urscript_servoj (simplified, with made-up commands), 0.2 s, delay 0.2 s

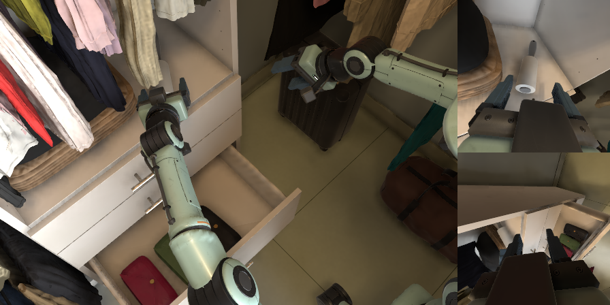R joints 22 15 30 85 -18 32 65, 528 -217 999, 66 23 -71, -61 -38 -69, 51. L joints -7 48 17 46 -11 25 -18, 676 26 994, 76 -44 -47, -43 -89 15, 83. Torso joints 235. Camera 101 248 1804, 39 -26 -88, -61 -79 -4
right: servoj([0.3911, 0.2636, 0.5224, 1.4829, -0.3116, 0.5512, 1.1301])
right: rq_move(117)
left: servoj([-0.1150, 0.8308, 0.3008, 0.8094, -0.1929, 0.4374, -0.3064])
left: rq_move(30)
set_torso([0.235])

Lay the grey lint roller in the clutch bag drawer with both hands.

right: servoj([0.3868, 0.3014, 0.5405, 1.4817, -0.4056, 0.5113, 1.2146])
left: servoj([-0.1216, 0.8987, 0.3173, 0.7180, -0.1905, 0.4517, -0.3301])
